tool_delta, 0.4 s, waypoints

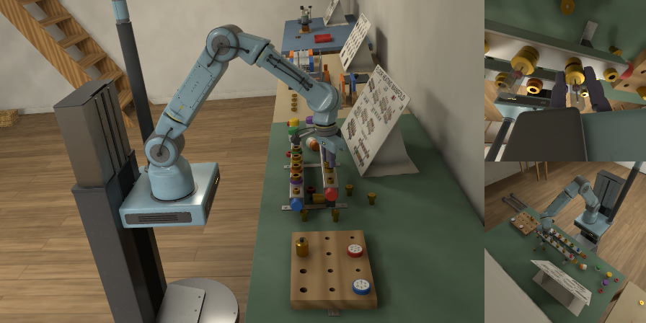R 185 631 1240, 0 100 0, 36 0 -93, 26. Base. Camera 1591, -5 44 90, 99 11 0

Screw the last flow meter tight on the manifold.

R509504501501499602474
